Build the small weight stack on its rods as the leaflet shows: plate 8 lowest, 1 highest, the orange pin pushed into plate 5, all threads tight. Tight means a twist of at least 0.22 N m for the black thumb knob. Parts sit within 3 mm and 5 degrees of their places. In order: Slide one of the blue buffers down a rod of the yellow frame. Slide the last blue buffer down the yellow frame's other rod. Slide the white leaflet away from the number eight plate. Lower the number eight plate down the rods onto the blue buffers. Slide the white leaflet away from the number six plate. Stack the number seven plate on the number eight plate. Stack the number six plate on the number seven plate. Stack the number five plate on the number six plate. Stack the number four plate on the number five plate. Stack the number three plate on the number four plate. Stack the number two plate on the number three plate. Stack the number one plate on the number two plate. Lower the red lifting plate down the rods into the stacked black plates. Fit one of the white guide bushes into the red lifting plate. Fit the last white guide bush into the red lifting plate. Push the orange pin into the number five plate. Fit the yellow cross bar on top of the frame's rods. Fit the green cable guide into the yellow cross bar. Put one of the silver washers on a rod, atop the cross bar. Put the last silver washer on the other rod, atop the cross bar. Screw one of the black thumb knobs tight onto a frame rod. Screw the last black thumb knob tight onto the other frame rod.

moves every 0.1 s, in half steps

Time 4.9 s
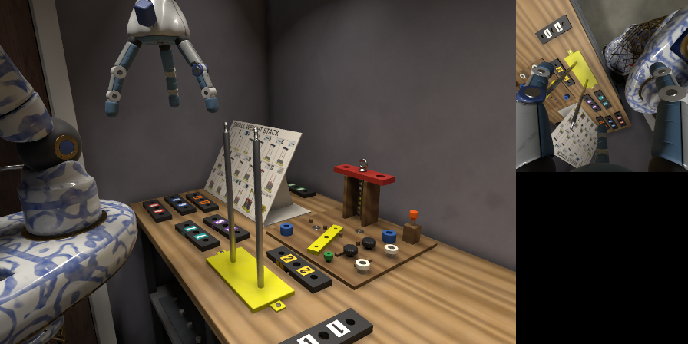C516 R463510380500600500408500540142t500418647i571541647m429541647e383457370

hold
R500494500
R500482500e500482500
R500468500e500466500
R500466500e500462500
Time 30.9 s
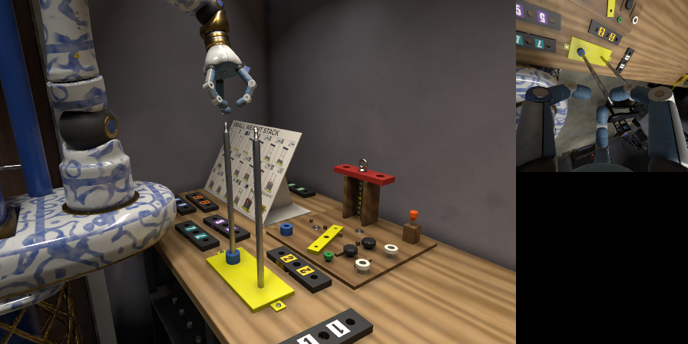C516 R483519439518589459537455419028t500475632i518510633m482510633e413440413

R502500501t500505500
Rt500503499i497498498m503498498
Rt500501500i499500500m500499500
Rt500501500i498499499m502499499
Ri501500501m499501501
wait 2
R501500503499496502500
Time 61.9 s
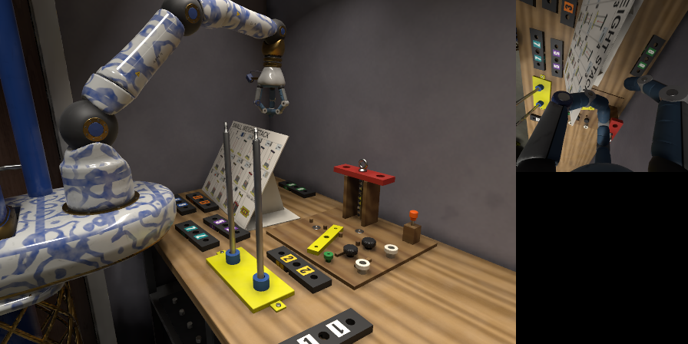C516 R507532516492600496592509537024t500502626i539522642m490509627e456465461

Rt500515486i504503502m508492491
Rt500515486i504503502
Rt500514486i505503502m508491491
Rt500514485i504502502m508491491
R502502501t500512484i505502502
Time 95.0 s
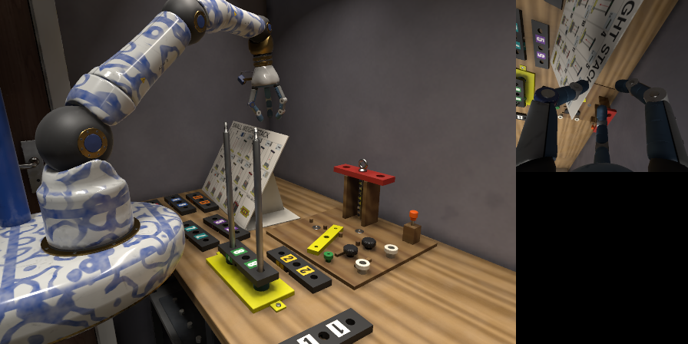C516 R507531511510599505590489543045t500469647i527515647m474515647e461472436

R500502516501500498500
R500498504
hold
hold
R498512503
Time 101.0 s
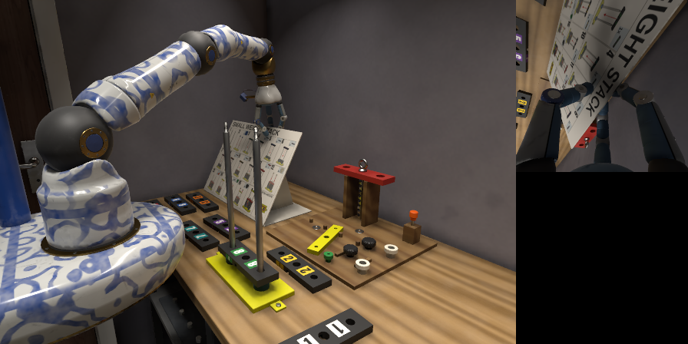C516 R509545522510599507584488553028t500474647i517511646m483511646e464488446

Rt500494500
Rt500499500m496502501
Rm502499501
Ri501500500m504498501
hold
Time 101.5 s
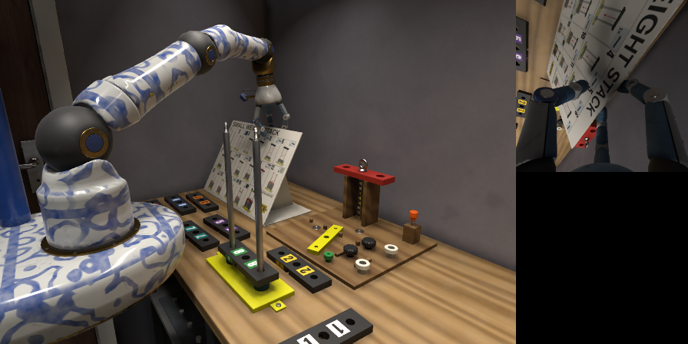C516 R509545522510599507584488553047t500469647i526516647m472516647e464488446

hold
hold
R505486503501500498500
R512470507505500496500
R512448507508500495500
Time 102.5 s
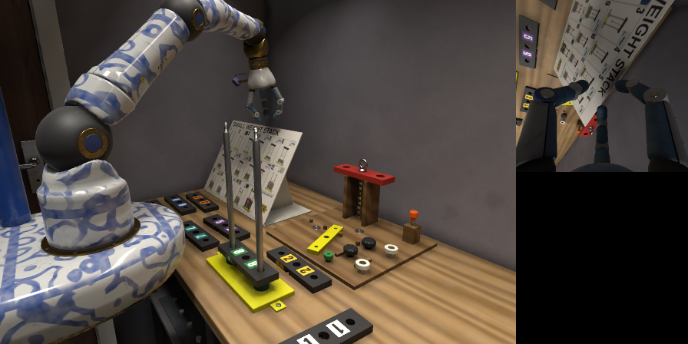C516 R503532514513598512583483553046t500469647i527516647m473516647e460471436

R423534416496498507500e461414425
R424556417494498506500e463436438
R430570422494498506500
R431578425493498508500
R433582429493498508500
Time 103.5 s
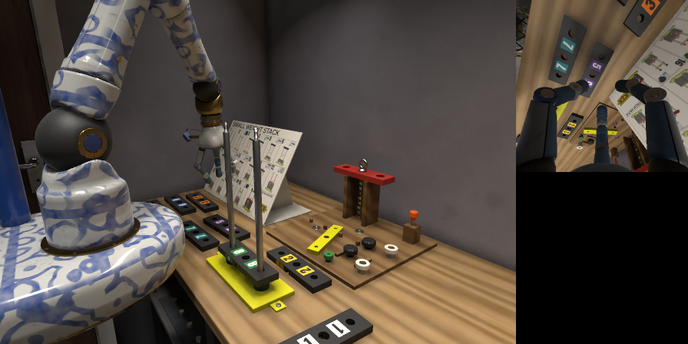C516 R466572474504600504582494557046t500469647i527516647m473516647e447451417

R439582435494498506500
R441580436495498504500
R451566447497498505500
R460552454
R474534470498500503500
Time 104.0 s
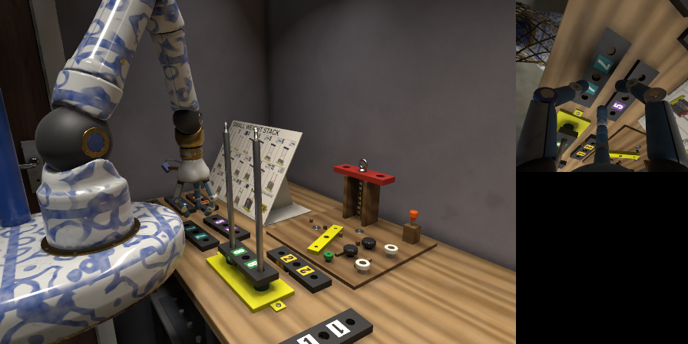C516 R453590460501600501581499559046t500469647i527516647m473516647e446454423

R484520481
R494510491
hold
hold
hold
Rt500493500i512507501m488507501
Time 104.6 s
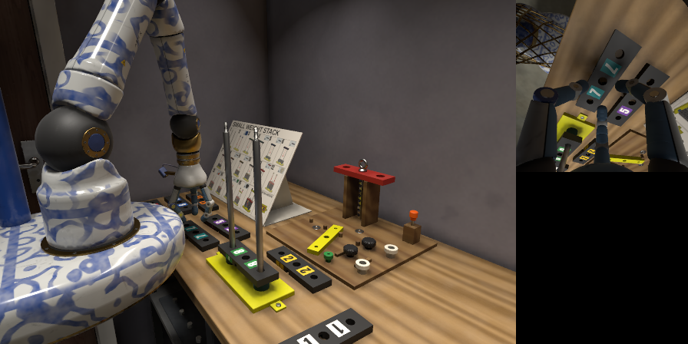C516 R451592458500600500581500559047t500469647i527516647m473516647e446455424

Ri515509502m485509502
Rt500495500i515509502m485509502
Ri515509500m485509500
Ri516509499m484509499
Ri514508499m486508499
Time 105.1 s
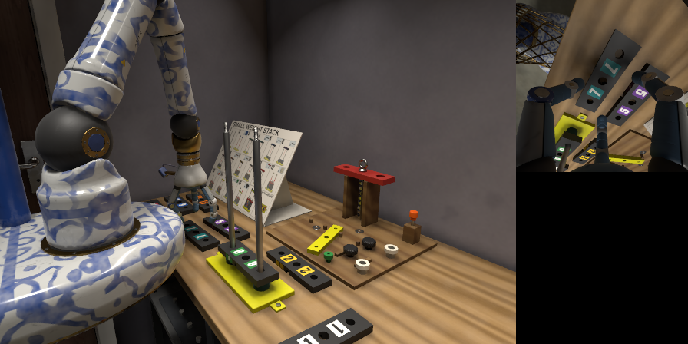C516 R452592458500600500581500559089t500462647i552530648m448530648e446455424

Ri510506499m490506499
Ri508504500m492504500
Ri506503500m493504500
Ri506503500m494503500
Ri506503499m494504499
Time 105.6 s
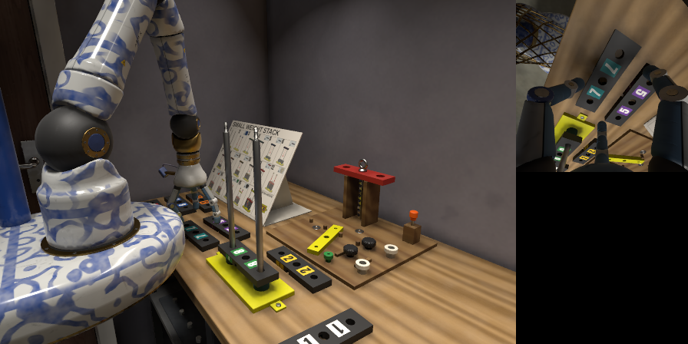C516 R452592458500600500581500559108t500462647i564537648m435537648e446455424

Ri506504499m493504498
R498502499i506504499m493504498
R497518501498498499500i506503498
R497536501i504502499
R497550501500498500500
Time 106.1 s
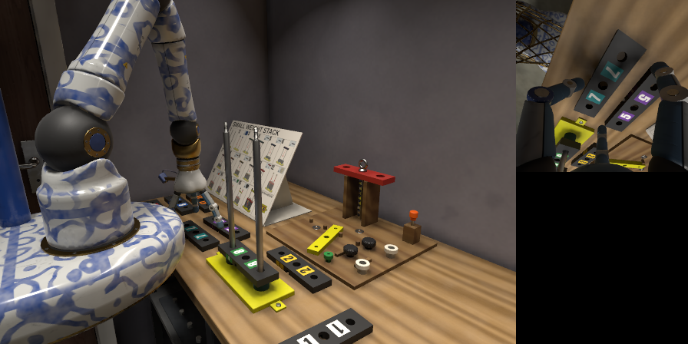C516 R451597458500600499580500560121t500462647i573542646m428542646e446458428

R498554499500498500500t500501500m499500500
R499546497t500502499
R498530499
R500514500
R500504500
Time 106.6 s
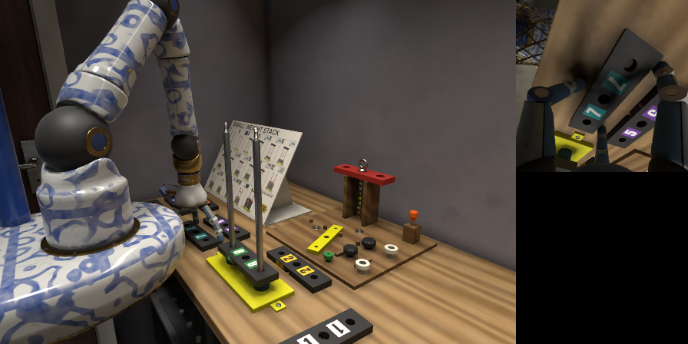C516 R451605458500600499580501560120t500464646i573542646m427542646e447464436

Rt500504498
Rt500505497
Ri498499500m502499500
Rt500512500i499500500m506497502
Rt500505506m516491506
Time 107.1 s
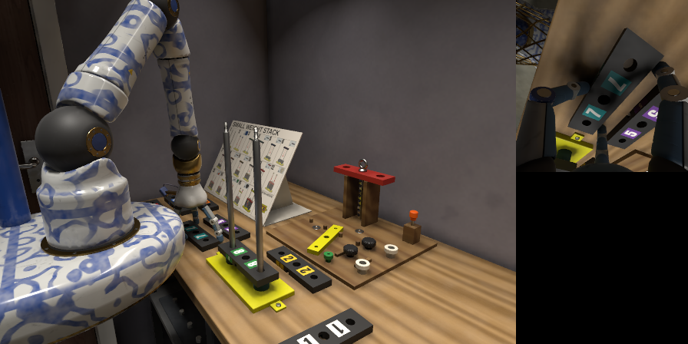C516 R451606458500600499580500560112t500473644i573542646m430540647e447465437

Rt500514498i497498501m516491505
Rt500523488i494497502m516491505
Ri484491505m515489503
R502504501i485490505m514487503
Ri489487505
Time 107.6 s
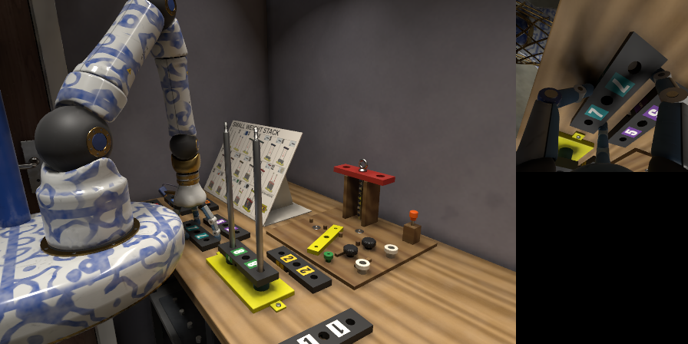C516 R451605458501600499580500560100t500478644i565543647m438539649e446464437

Ri495488504m513486504
Ri496489503
Rt500518490i497489502m512486503
Ri498490502m511487503
Ri499490502
Rt500497501i501496499m493502497
Rt500494503i499494499
Rt500494503
R500502500i497494500
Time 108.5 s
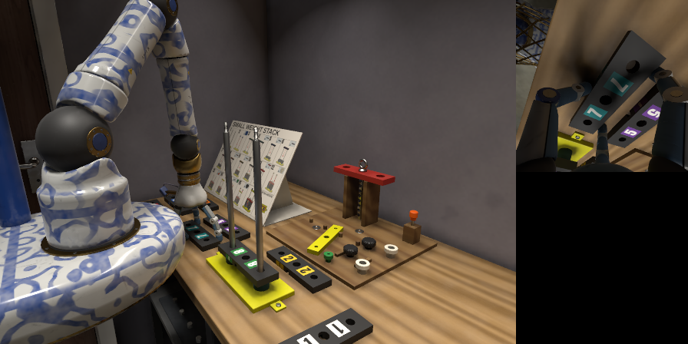C516 R451605458501600499580500560105t500474645i565541646m432540647e447464437

Ri496494501m498500500
Ri495494501
Ri495494501
Ri495494501
Ri495494501
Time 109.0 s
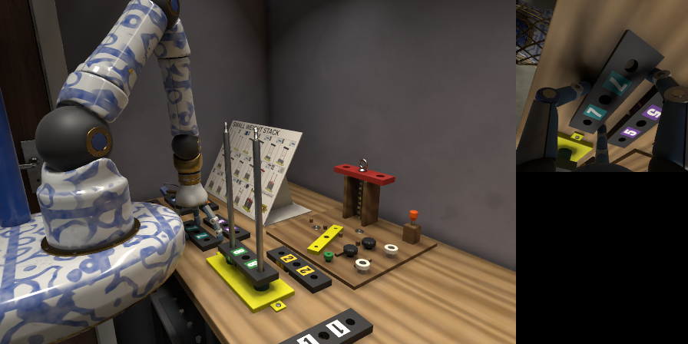C516 R451605458500600499580500560104t500473646i561538646m430540647e447464436

Ri495494501
Ri495494501
Ri495494501
hold
Ri495494501
hold
Rt500500501i499496501m501500500
Rt500509497i486488502m514492504
Rt500518493i472480501m529483506
Rt500524489i462474497m537478504
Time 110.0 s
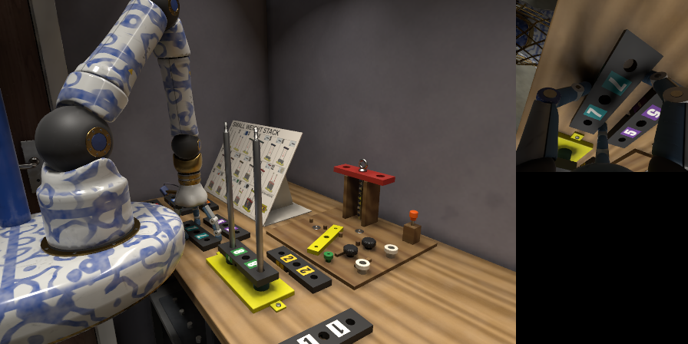C516 R451605458500600500580500560094t500474646i555537646m437538649e447464436

Rt500524488i467475497m531479503
Rt500528486i478474496m528477500
Ri489474498m524476500
Rt500526488i491473498m520476500
Ri491471497m517475500
hold
Ri493470497m515474500
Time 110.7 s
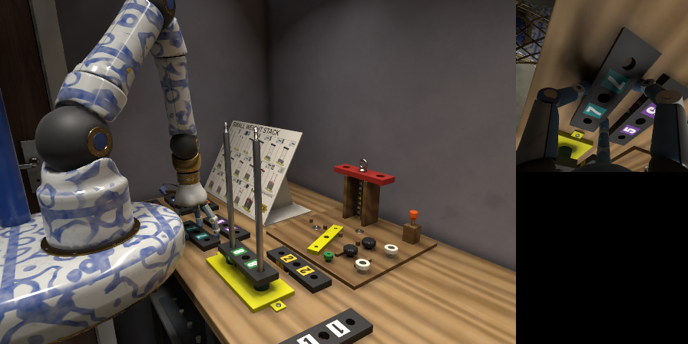C516 R451605458502600500580499560079t500473647i539534647m447536650e445464437

Ri494470497m513474500
hold
Ri496469497m511474500
hold
Ri498469497m509474500
hold
Ri499469497m507472499
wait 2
R495506497
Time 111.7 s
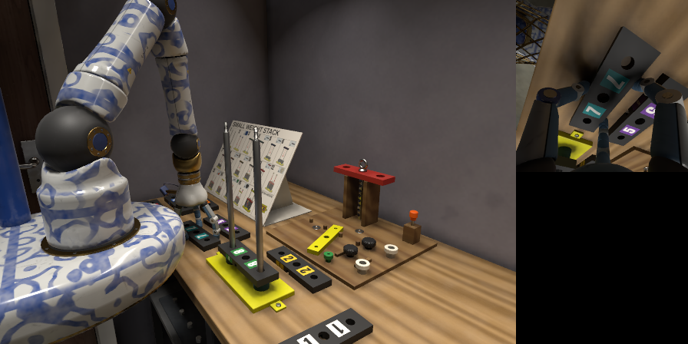C516 R451605458502600500580499560080t500472647i540532647m446535650e446464437

R495502497
R497500498
R497496498
R498490499i499472497m507473500
R498482499
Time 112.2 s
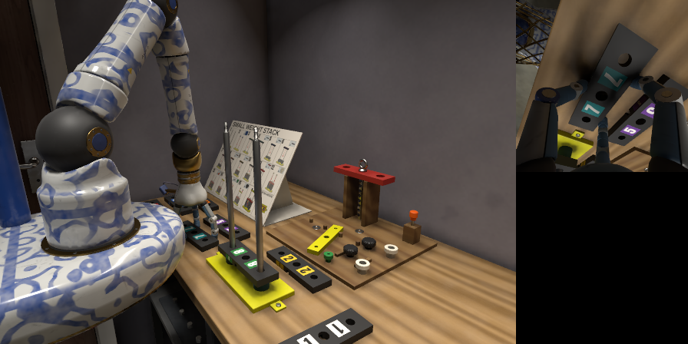C516 R451604458500600499580500560079t500468648i542528648m448532650e447464436

R500472500
R500468500
R500472500
hold
hold
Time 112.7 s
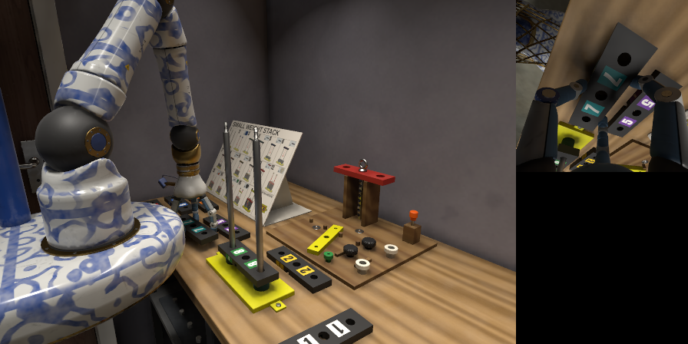C516 R451599458500600499580500560079t500468648i542528648m449532651e446460431

hold
R505482499
R513466498
R526442495
R539420493500502500500
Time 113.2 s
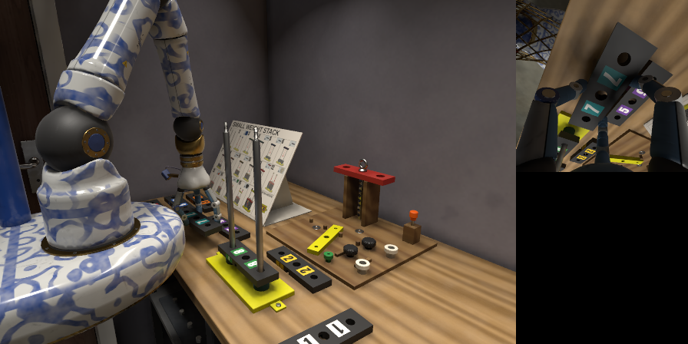C516 R455591458500600500580500560079t500468648i542527648m449532651e447456425

R547402491
R552392492500502500500
R554386493500502500500
R554386493500504500500
R556386492
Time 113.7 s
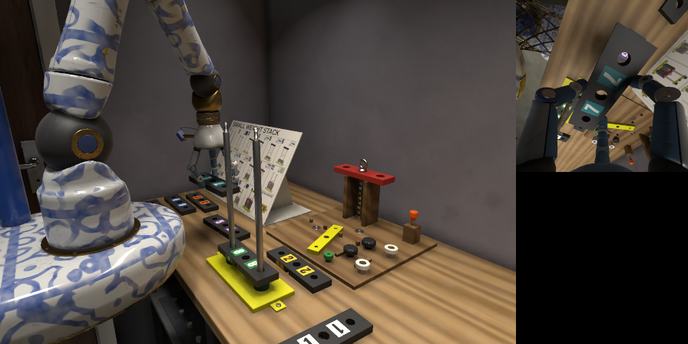C516 R469563455501600500581499558079t500468648i542527648m449532651e443445404

R557386490499502502500
R554390484499502502500
R553392474
R552396461498502499500
R550402449498504499500
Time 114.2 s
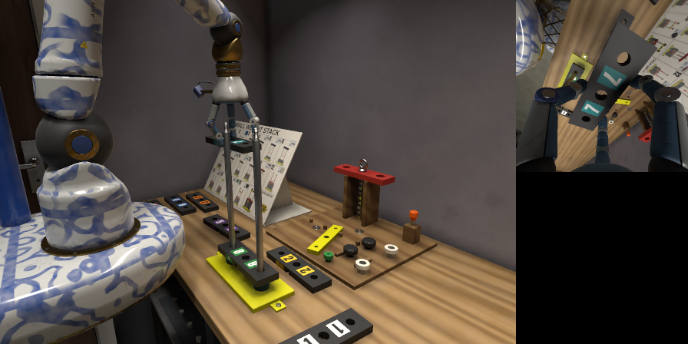C516 R483536448500600500582500557079t500468648i542527648m449532651e435441392

R548410433
R544416419500502500500
R538430411500502500500
R531442411
R523456420498502499500
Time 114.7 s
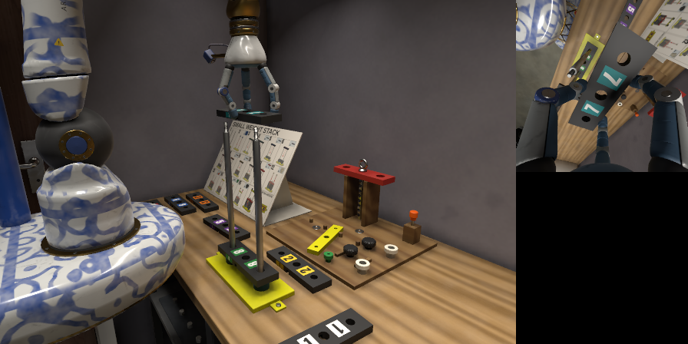C516 R493519429500600501583500555079t500468648i542527648m449532651e426440384

R516468435
R513478456497502501500
R508484472
R506490487
hold
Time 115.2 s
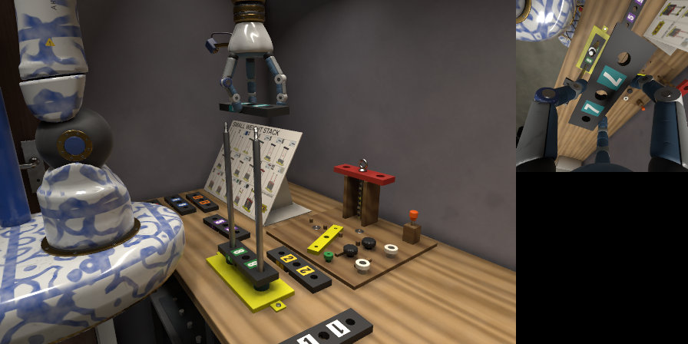C516 R496514418500600500584500554079t500468648i542527648m449532651e424440382

hold
hold
R492494490500502500500m504475499
R485496479498504499500
R477496465497506501500
R474498458496508502500
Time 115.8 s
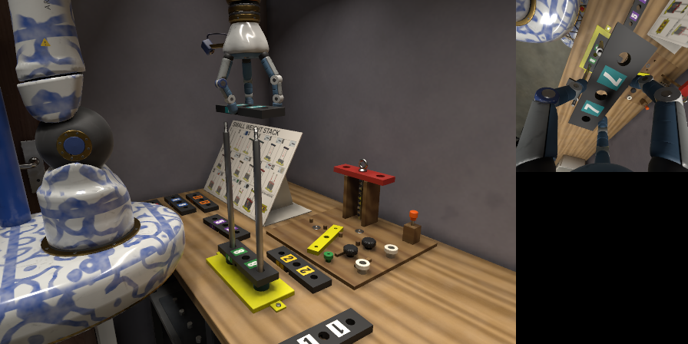C516 R493515414500600499585501552079t500468648i542527648m448531651e420440380

R478506463496506502500
R485516475496504502500
R493522489497502501500
R499524497
R500522500
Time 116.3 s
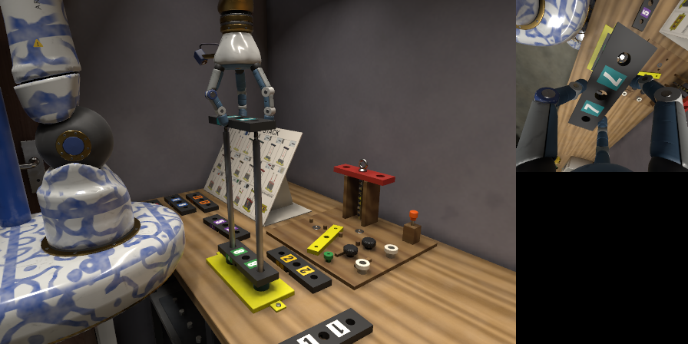C516 R490520408499600496587503549079t500468648i542527648m448531651e417440379

R500518500
R500510500
R502504501
R500500500
R499498497
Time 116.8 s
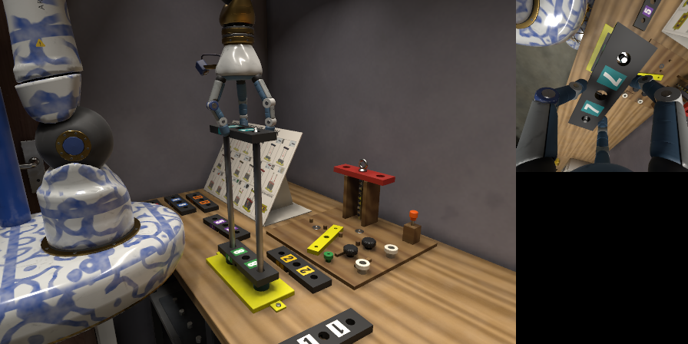C516 R490525408499600496587503549079t500468648i542527648m448531651e419440379

R497498498
R496498500
R496498502
R499498502
R500498500
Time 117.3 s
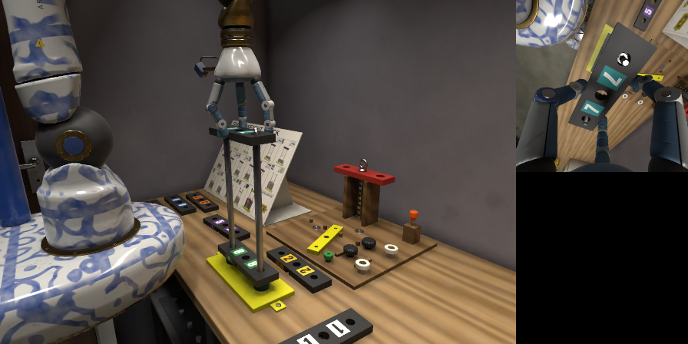C516 R489526408499600496587503549079t500468648i542527648m448531651e419440379

R501500498
hold
hold
hold
hold
R500506500
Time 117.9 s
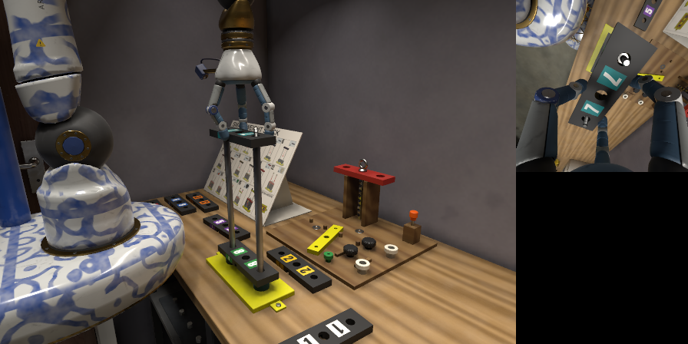C516 R490527408499600496587503549079t500468648i542527648m448531651e419440379

R500522500
R500548500
R500568500
R500586500
R500596500
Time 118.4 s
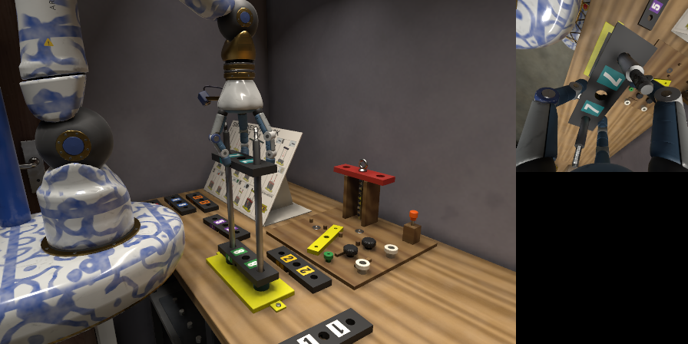C516 R490543408499600496587503549079t500468648i542527648m448531651e426440382

R499602497
R499602497
R498602499
R500600500
R500592500
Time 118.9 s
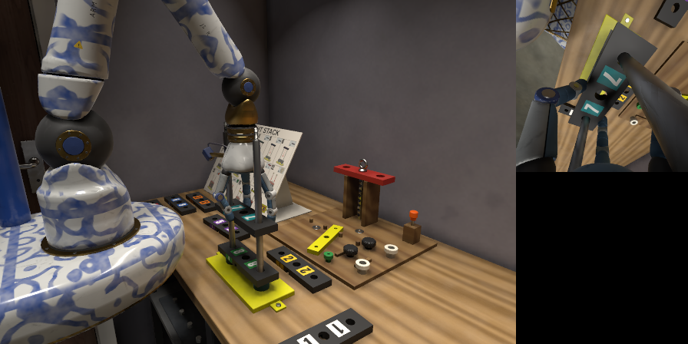C516 R490572408498600496587503549079t500467648i542527648m448531651e447443391

R498580499
R498564499
R499546497
R499530497
R498520499
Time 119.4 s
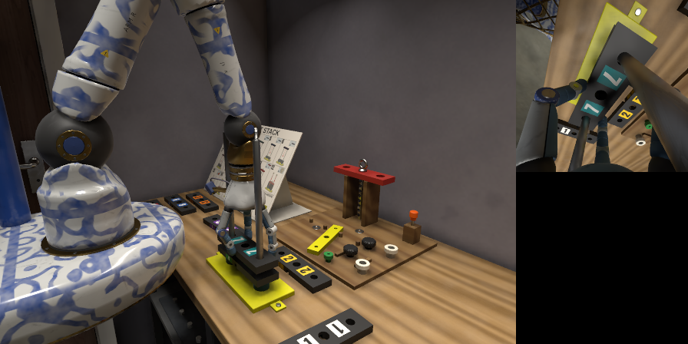C516 R490589408499600497587503549079t500467648i542527648m449531651e462451398

R500514500
R501510498
hold
hold
hold
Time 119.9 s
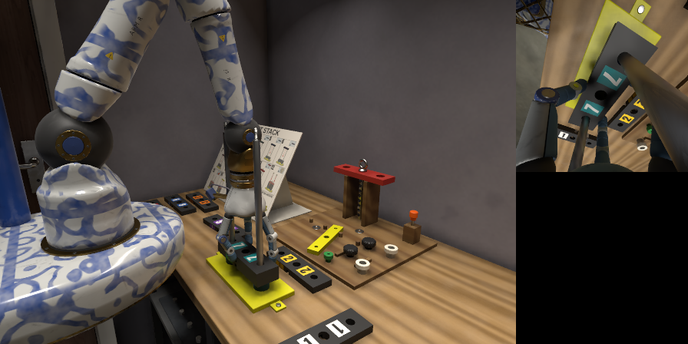C516 R490592408499600497587503549079t500467648i542527648m449531651e465453399

Rt500493499i512507500m497502501
Rt500486499
R498498499t500487498i515509498m496502500
R498504499t500488499i510507499m494503500
Rt500499500i505503500m492503499
